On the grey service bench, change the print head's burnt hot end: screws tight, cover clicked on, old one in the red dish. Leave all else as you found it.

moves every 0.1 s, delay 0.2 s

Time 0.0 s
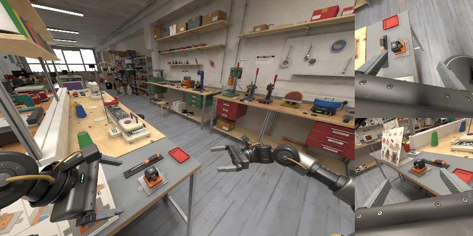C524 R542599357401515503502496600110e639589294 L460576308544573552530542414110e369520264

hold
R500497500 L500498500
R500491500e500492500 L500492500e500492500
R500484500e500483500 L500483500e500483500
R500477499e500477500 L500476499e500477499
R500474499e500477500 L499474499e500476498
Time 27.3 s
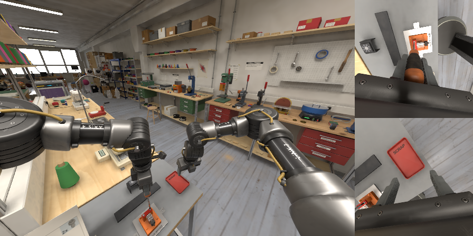C524 R511635370489595529594500535070e575548348 L467620335500600500545500411029e423527298

L500504499500442500500e497505501
L500504499500445500500e500500500
L500504500500465500500e501499500
L500504500500486500500
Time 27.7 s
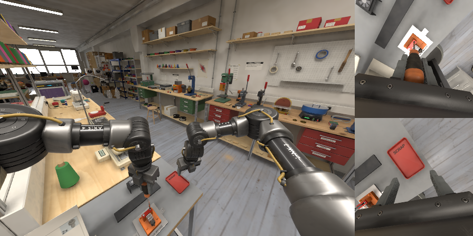C524 R511634370489595529594500535070e576548348 L467620335500600500596500472029e421531299

hold
hold
L500499500
L500496500
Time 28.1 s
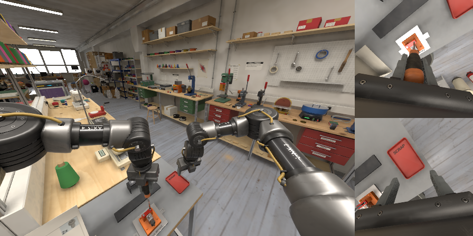C524 R511635370489595529594500535070e576548348 L468620334500600500600500494029e421530299

L500498500
L501503499500497500500
R500499499 L501505499500478500500
L501502499500458500500e501502501
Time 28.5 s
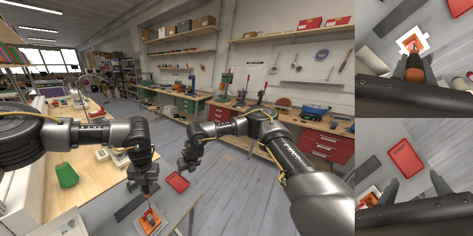C524 R511635370489595529594500535070e576548347 L468619334500600500600500494029e421529298

L501503500500448500500
L501503501499445500500e502500500
L501503501499445500500
L501503501500445500500e502500500
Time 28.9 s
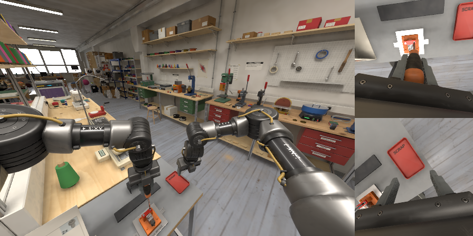C524 R511635370489595529594500535070e576548348 L468620334500600500587500550029e421531299

L501503500500445500500
L501503501500445500500e502501501
L500503501500445500500e502501501
L500503501500445500500e502499500
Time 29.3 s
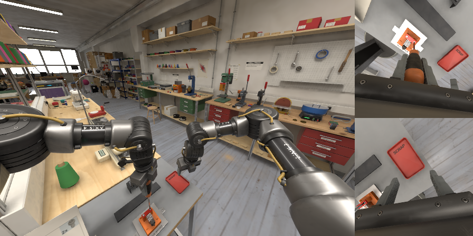C524 R511634370489595529594500535070e575548348 L469619335500600500536500593029e422531299

L500503501500445500500e500503501
L499503501500445500500e502501501
L499503501500445500500e500503501
L499503501500448500500e501500500
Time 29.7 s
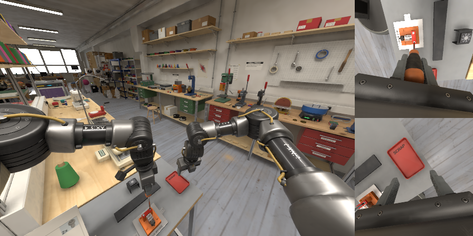C524 R511634370489595529594500535070e575548348 L469620335500600500450500587029e422531299

L499503500499467500500
L499503500499487500500
hold
hold
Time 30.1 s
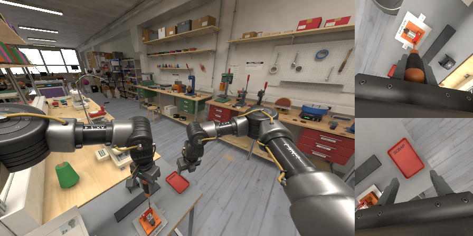C524 R511634370489595529594500535070e576548348 L468619336500600500411500545029e423531299

hold
L500498499
L501495500500504500500
L501494499500523500500e505488497
L501497498500544500500e507485496
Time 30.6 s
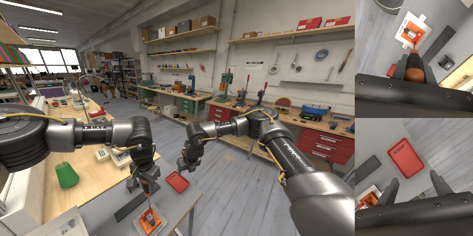C524 R511634370489595529594500535070e576548348 L468619335500600500410500545029e422531299

L501499497500556500500
L501500498500557500500
L500500499500557500500e508486495
L499500499500558500500
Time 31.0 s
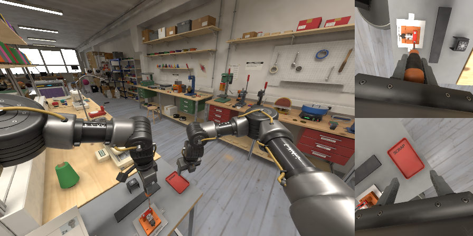C524 R511635370489595529594500535070e575548348 L469618335500600500453500588029e424526298

L499499498500557500500
L500499498500557499500e508486494
L499499499500557499500
L498500499500557500500e503494497
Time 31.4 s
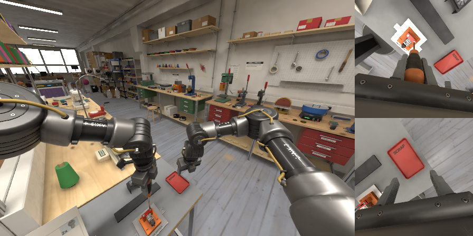C524 R511635370489595529594500535070e576548347 L469618334500600500534500594029e427521295

L498500499500558500500e499500500
L498500499500558500500
L498500500500558500500e499500500
L499500500500557500500
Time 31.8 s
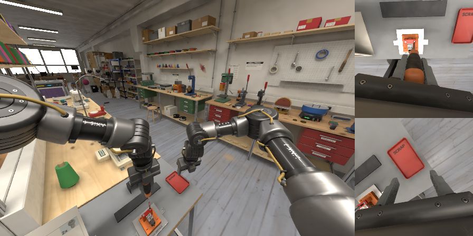C524 R511635370489595529594500535070e576548348 L468618334500600500592500539029e429517294

L499500500500558499500e498501500
L499499501500557500500e496503501
L499499501500557500500
L499500501500558500500e500500500
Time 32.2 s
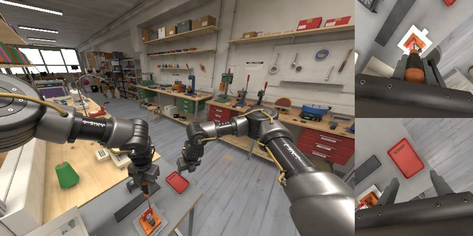C524 R511635370489595529594500535070e575548348 L467619334500600500591500459029e429517294

L499500501500558500500e499502501
L500500501500558499500e498503501
L500500502500558500500e500501501
L500500501500558500500e501501501
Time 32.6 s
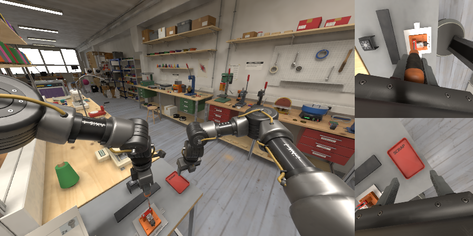C524 R511635370489595529594500535070e576548348 L467618335500600500531500405029e429517294

L501500501500558500500e501501501
L501501501499554500500e500503501
L500503500500534500500
L500505500500510500500
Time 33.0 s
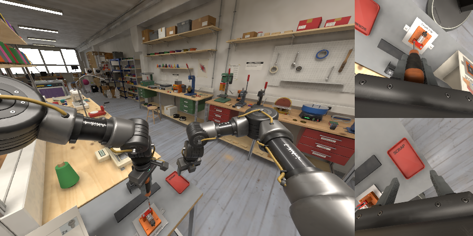C524 R511635370489595529594500535070e576548348 L468619335500600500460500408029e429518294

L499504499500480500500
L499504499500456500500
L499503499500444500500
L499503499500441500500
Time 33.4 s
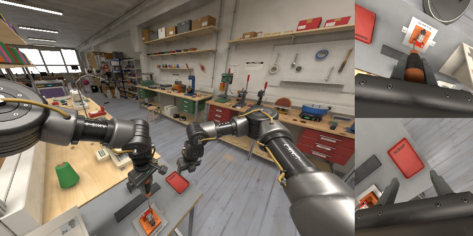C524 R511635370489595529594500535070e575548348 L467620336500600500451500413029e428520295

L499503498500442499500
L500503498500441499500
L500503498500441500500
L501503499500442500500e495510503
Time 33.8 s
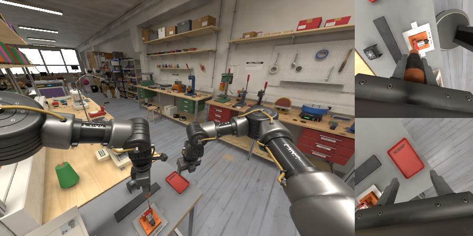C524 R511635370489595529594500535070e575548348 L467620335499600500531500405029e424525297

L501503499500442499500
L501503499500442500500
L501503499500441500500e498507502
L501503499500441499500e499504501
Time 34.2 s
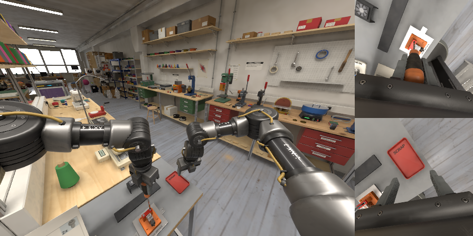C524 R511635370489595529594500535070e575548348 L467620334499600500591501458029e422529299

L501503500500442500500e501500500
L502503500500442500500e502501501
L502503501500441500500e503501501
L502503501500441500500e501503501
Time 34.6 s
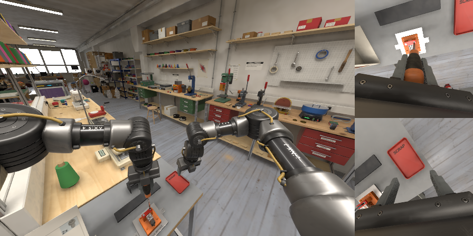C524 R511634370489595529594500535070e576548348 L468619334500600500596500529029e422531299

L501503501500442500500e501503501
L501503501500442500500e500503501
L500503501500441500500e501500500
L500503502500442500500e500501500
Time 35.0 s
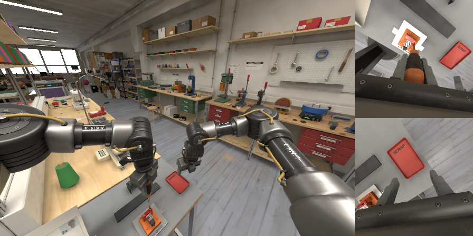C524 R511635370489595529594500535070e575548348 L469620335499600500533500594029e422531299

L500503502500441500500e500501500
L500503502500442500500e501500500
L499503501500442500500e500502501
L499503501500445500500e499504501
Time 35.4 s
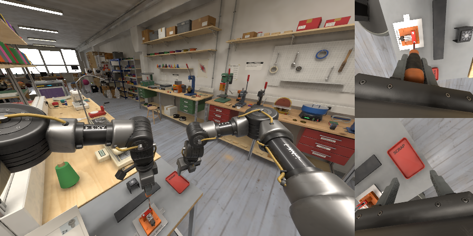C524 R511635370489595529594500535070e576548348 L469619335500600500453500588029e423531299

L499503501500464500500
hold
hold
hold
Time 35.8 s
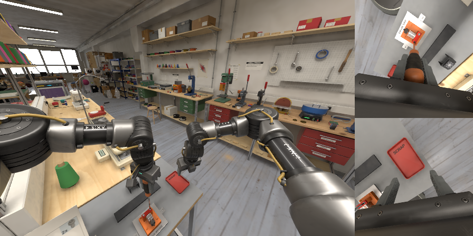C524 R511634370489595529594500535070e576548348 L469619336499600500411499545029e423531299

L500498500
L500495500500503500500
L500494500499522499500
L500497499500543499500e504486496
L501499498500554500500
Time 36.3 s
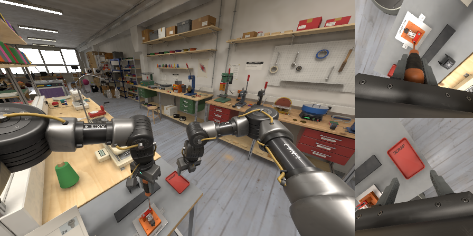C524 R511634370489595529594500535070e576548347 L469618335500600500413500549029e423530299

L501500497500557500500
L500500498500558500500
L499499499500557500500e507485494
L499500498500557500500
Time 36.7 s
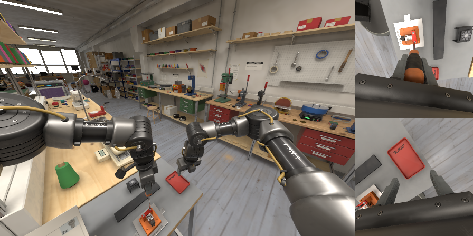C524 R511635370489595529594500535070e575548348 L469618335500600499473501596029e425525297

L499500498500557500500
L499499498500558499500e508486494
L499499498500558499500e505489495
L499500499500558500500e502494497
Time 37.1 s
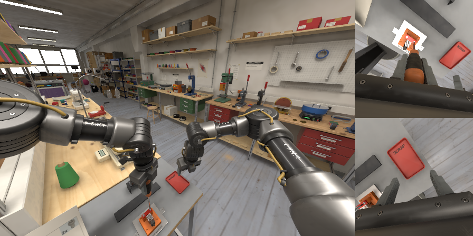C524 R511634370489595529594500535070e576548348 L469618334500600500552501586029e428520295

L498500500500558500500e499500500
L498500501500557500500
L498500500500557500500e499499499
L499500500500558500500e497501500
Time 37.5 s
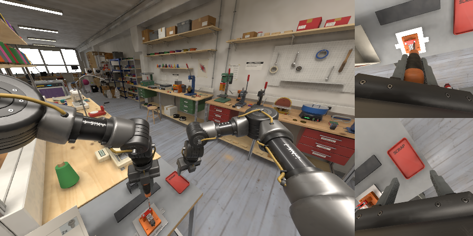C524 R511635370489595529594500535070e576548348 L468618334500600500598500519029e429517294

L499499500500558499500e496502501
L498500501500558499500e498501501
L499500501500557500500e499502501
L499500502500558500500
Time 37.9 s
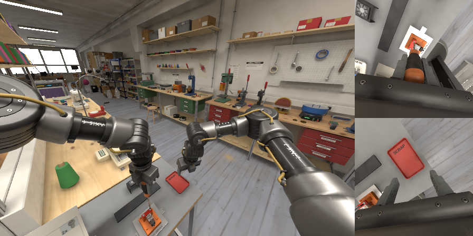C524 R511635370489595529594500535070e576548348 L468618334500600500581500441029e429517294

L500500502500558500500e501500500
L500500501500558500500e499503501
L501500501500557500500e500502501
L500500501500557500500e501501501
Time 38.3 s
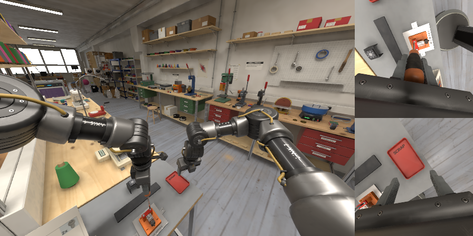C524 R511635370489595529594500535070e575548348 L467619335500600500510500401029e429517294

L500500501500555500500
L501503500499535500500
L501505499499510500500
L500504499500479500500
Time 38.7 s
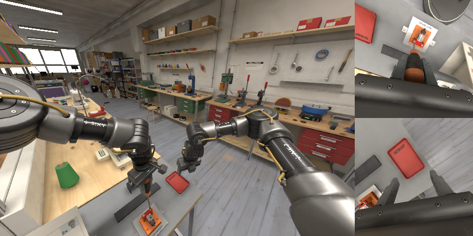C524 R511635370489595529594500535070e576548348 L468619336500600500438500422029e430518294

L499504498500456500500
L498504499500444499500
L498503499500441499500
L499503498500441500500
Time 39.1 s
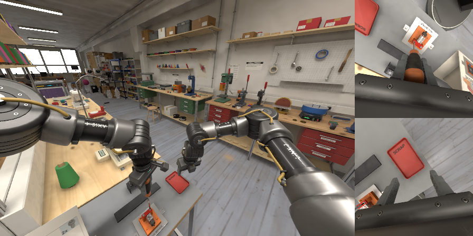C524 R511635370489595529594500535070e575548348 L467620335499600500469500405029e429519295

L500503498500442500500
L500503498500441500500
L500503498500441499500
L500503499500442499500e495510503
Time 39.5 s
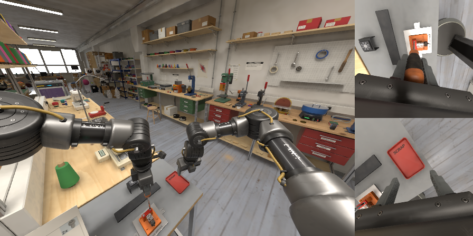C524 R511635370489595529594500535070e576548348 L467620335499600500539500408029e424525297

L501503499500441500500
L502503499500441500500
L502503499500441500500e498509503
L501503500499442499500e500503501
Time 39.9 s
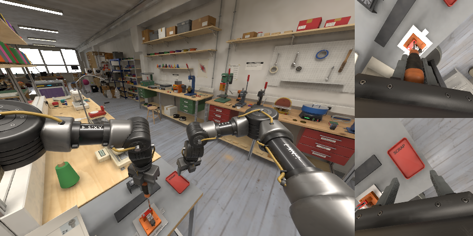C524 R511634370489595529594500535070e576548348 L468619334499600500598501478029e422529298

L501503500500442499500e502499500
L502503500500442500500e501502501
L502503501500442500500e502502501
L501503501499441500500e501503501
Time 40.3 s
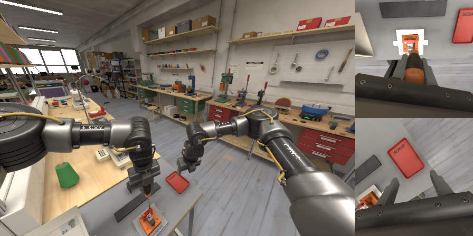C524 R511634370489595529594500535070e576548348 L468619334500600500588500548029e422530299

L501503501499441500500e501503501
L501503501500441500500e500503501
L500503501500442500500e501502501
L500503501500441500500e501500500
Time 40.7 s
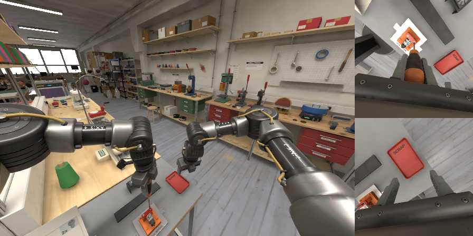C524 R511635370489595529594500535070e575548348 L469619335499600500514500599029e422531299

L500503502500441500500e500501500
L500503502500442500500e500501500
L499503502500445500500e499503501
L499503501500464499500
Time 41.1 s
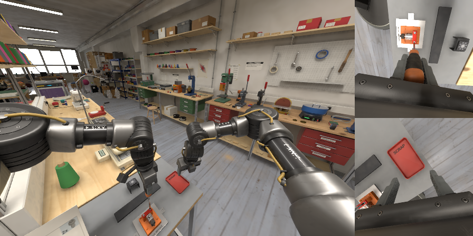C524 R511635370489595529594500535070e576548348 L469619335499600500436499577029e423530299

hold
hold
hold
hold
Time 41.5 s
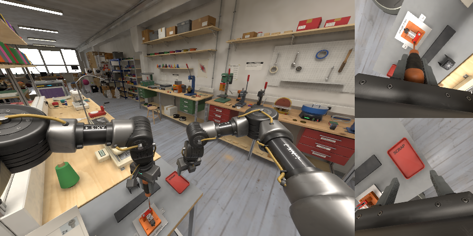C524 R511635370489595529594500535070e576548348 L469619336500600500411500545029e423531299

L501499500
L500495500500503500500
L501494500500522500500
L501496499500543500500e505487496
L501499498500556500500e507485495
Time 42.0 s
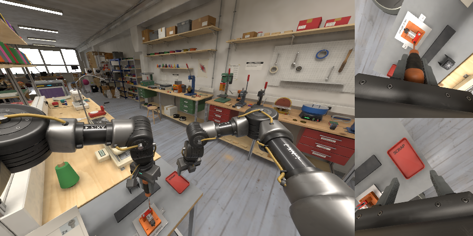C524 R511635370489595529594500535070e576548347 L469619335500600500411500546029e423531299

L500500497500558500500
L500500498500558500500
L499499499500557500500e507486495
L499500498499557500500
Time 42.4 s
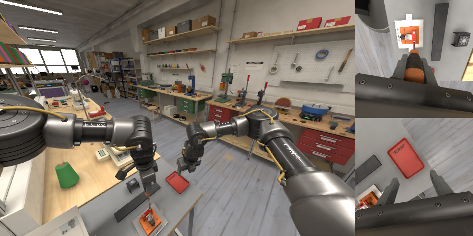C524 R511634370489595529594500535070e575548348 L469618335500600500463500593029e425525297

L499500498500558500500
L500500498500558499500e508486494
L499499499500557499500e506489495
L498499499500557500500e503494497
